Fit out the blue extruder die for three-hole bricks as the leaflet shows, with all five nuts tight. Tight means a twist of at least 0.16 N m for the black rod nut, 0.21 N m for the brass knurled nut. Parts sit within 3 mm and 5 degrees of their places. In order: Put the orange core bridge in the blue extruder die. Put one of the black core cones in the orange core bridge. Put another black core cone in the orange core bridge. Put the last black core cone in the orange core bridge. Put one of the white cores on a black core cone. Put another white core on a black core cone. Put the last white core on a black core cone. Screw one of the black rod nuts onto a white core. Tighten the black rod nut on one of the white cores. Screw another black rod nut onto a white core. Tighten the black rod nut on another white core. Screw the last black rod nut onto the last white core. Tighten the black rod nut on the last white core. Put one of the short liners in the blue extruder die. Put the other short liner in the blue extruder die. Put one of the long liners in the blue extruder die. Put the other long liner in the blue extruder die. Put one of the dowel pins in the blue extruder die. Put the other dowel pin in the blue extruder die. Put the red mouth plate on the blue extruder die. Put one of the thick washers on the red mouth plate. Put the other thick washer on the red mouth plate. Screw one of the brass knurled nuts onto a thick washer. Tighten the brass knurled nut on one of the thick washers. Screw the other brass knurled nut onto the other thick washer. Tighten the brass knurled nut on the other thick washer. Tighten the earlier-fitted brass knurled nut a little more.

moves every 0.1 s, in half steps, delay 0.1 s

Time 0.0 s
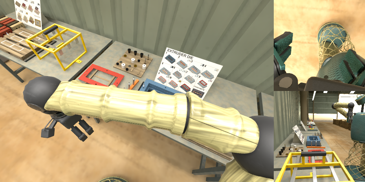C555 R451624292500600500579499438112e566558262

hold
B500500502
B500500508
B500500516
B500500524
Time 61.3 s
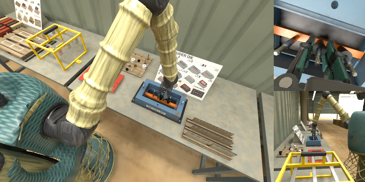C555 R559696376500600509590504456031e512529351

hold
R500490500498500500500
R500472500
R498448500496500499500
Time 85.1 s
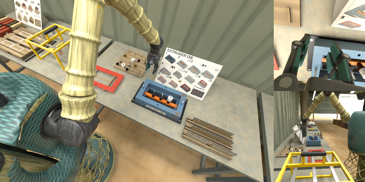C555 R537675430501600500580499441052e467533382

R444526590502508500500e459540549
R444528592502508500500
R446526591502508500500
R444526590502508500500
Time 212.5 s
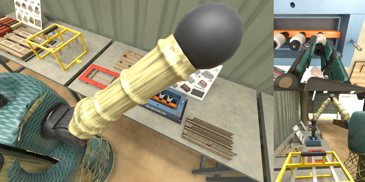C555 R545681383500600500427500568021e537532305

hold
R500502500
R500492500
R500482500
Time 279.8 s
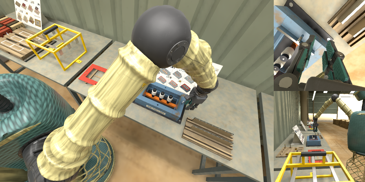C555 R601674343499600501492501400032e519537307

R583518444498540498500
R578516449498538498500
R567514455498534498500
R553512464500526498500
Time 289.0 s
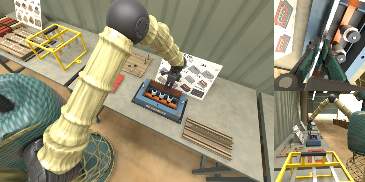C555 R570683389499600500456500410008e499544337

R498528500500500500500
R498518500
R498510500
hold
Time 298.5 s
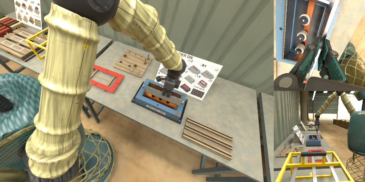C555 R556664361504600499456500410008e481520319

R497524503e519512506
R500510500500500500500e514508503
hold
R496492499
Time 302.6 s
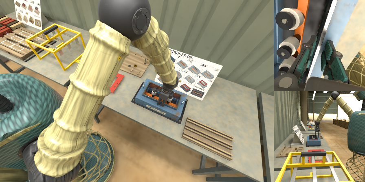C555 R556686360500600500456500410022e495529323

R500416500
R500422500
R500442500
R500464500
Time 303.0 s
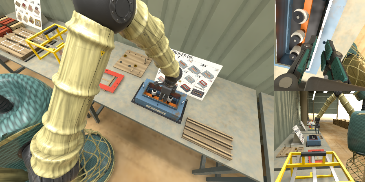C555 R556669360500600500456500410022e486522317

R500482502
hold
hold
R500500500
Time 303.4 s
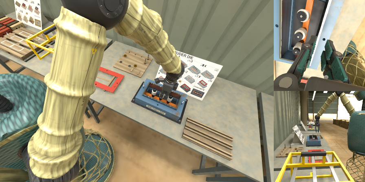C555 R556666360500600500456500410022e485521317

hold
hold
hold
B500500507
B500500521
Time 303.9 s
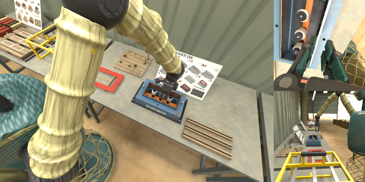C555 R555666361500600500457500410022e485521317

B500500536
R497500505 B500500549
B500500559
B500500567
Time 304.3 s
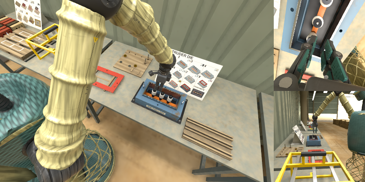C555 R544666383500600500469500405022e480521330

R498498502 B500500572
B500500575
R498500502 B500500572
R500500500 B500500566
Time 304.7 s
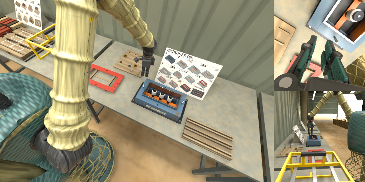C555 R520666414500600500490500400022e469521348

B500500559
B500500548
R500500498 B500500534
B500500520
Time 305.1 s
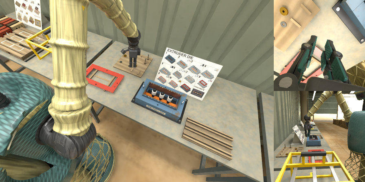C555 R500666432500600500505500400022e459521359

R503498497
R505498497
hold
hold
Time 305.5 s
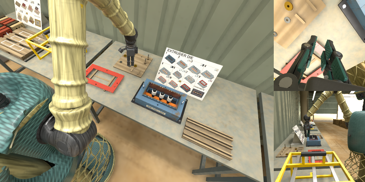C555 R499666432500600500506500400022e459521360

hold
R509504514500490500500
R522510531500478500500
R532516544500470500500
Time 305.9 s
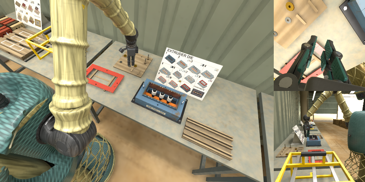C555 R501667435500600500514500401022e463523362

R536518551500466500503
R536518551500464500500
R534518550500464500500
R534518554502464498500
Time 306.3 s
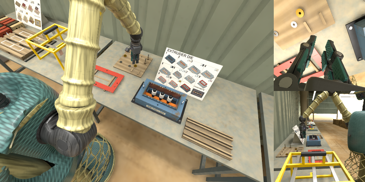C555 R509671446500600499539499408025e474530368

R534518554502464498500
R536518553502464500500
R536518553500464500503
R536518553500464500500
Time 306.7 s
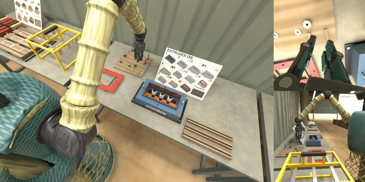C555 R517675458500600499562500422026e485538373

R534518552502464500500
R536518551502464498500
R536518551502464498500
R534518552502464500500
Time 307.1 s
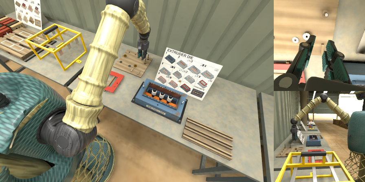C555 R525679469500600500581500442028e494548378

R534518552502466500500
R534516550500466500500
R533516546500468498500
R525512536502474498500
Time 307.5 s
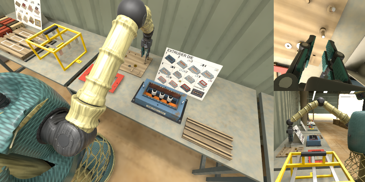C555 R532683480500600499593500464028e502560383

R517508524502482500500
R508502512
hold
hold
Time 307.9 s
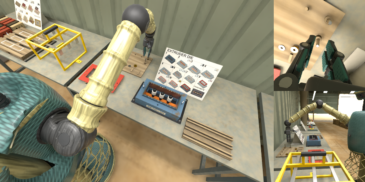C555 R535684483499600500596501471028e504564385

hold
R498508500
R498520502500498498500
R498532502
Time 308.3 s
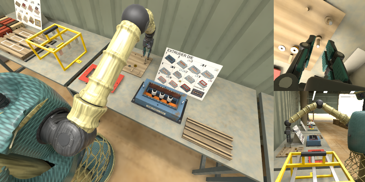C555 R534686483500600500596500472028e504565385

R498540502
R498538500
R500530500
R500518500
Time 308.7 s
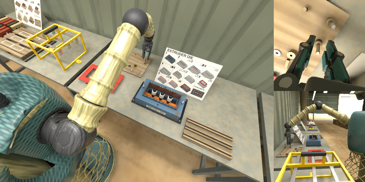C555 R534694483500600500596500472028e504569388

R498510500
hold
hold
R500500500500500500472
hold
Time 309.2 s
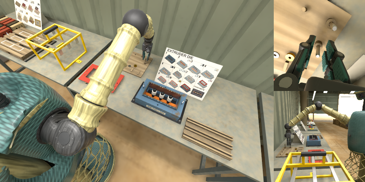C555 R534695483500600500596500472028e504570388

hold
hold
hold
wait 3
R500490498
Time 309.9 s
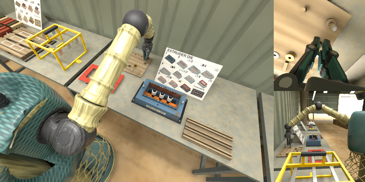C555 R534695483500600500596500472009e504570388

R500482498
R498478500
R498478500
R500470500
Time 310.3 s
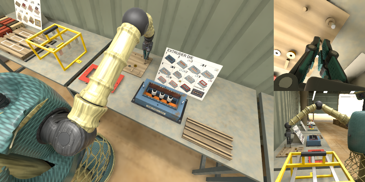C555 R534691483500600500596500472009e504567387

R501460496
R500442480e504458470
R499434455
R504440425
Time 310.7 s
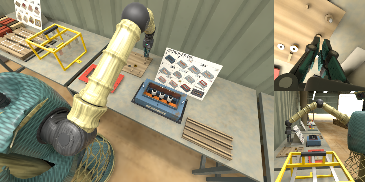C555 R534680479501600501596500472009e504558381

R506454403
R506462395
R507464391
R507464391
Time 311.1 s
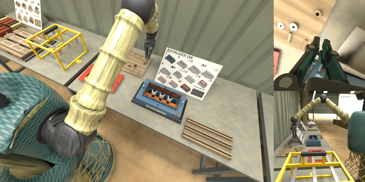C555 R535671457501600501596500472009e506541364

R507466391
R507468391
R507476389
R507492389
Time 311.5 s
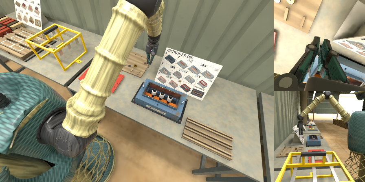C555 R537665434501600501596500472009e507528347

R507508391e514470432
R511518392
R517518391
R521506392
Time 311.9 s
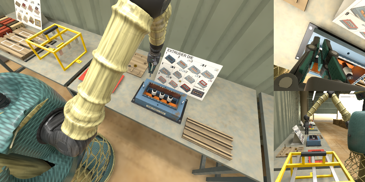C555 R539668410500600501596500472009e510522332

R523492390
R523482392
R525480391
R525480393
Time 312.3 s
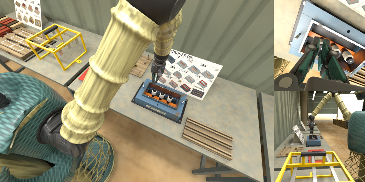C555 R544665387500600501596500472009e511517314

R527480393
R525482399
R521492410e501490429
R516520436
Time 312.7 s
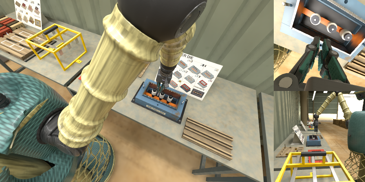C555 R549662366500600501596500472009e511514296

R512546464
R507558485
R503552497
R498534498
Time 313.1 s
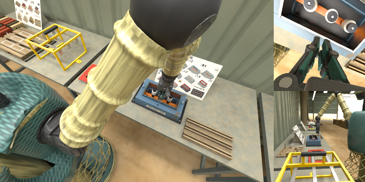C555 R551673361500600500596500472009e516517300

R498518498
R498508500
R498502502
hold
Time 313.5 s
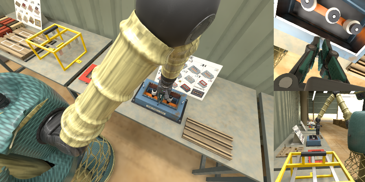C555 R551676361500600500596500472009e517518302

R500498502
hold
hold
hold
hold
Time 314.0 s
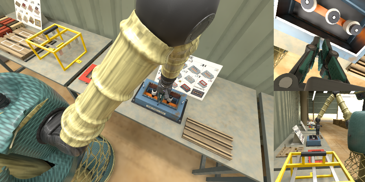C555 R551676361500600500596500472009e517518303

hold
R498506502
R498512502
R498518500
R498520500502502500500
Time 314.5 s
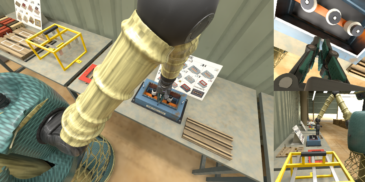C555 R551678361500600500596500472009e518519305

R498520500
R500520500500500500500
R500522502
R500520502
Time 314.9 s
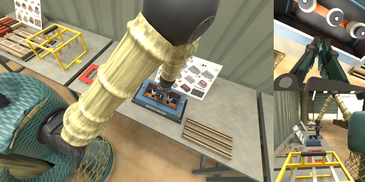C555 R551682361500600501596500472009e520520307

R500516500
R500510500
hold
hold
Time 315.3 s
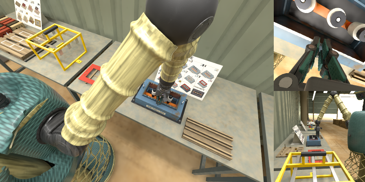C555 R551685361500600501596500472009e522522310

R498504500500500500515
hold
hold
R500500500
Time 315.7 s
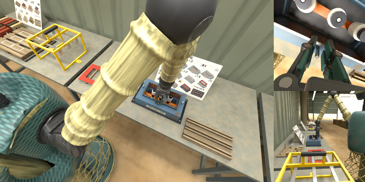C555 R551685361500600501596500472023e522522310

R500492500
R500478500
R497454503
R496428509500498500500
